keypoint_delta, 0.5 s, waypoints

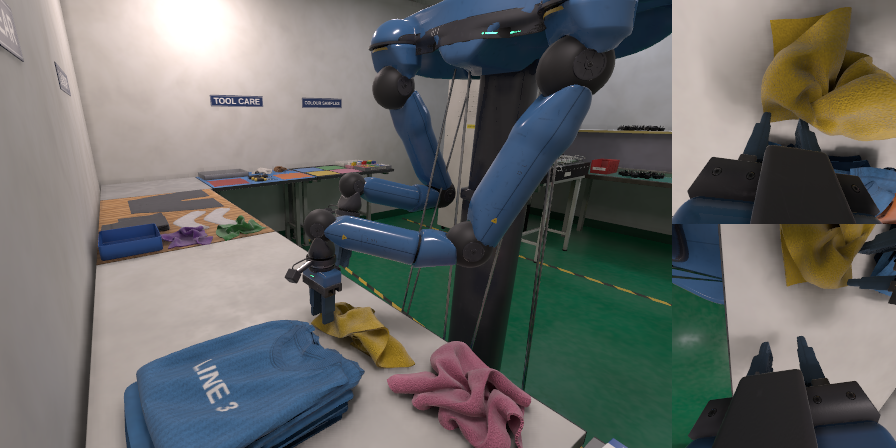R 8 394 905, -17 97 -18, -60 -24 -76, 37. L -36 450 727, 0 100 0, 60 0 -80, 37. Base. Camera 1278, 0 29 96, 100 1 0

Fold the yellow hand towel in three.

R501500502501501501501501500 L500516502496500503501499496 B500500500
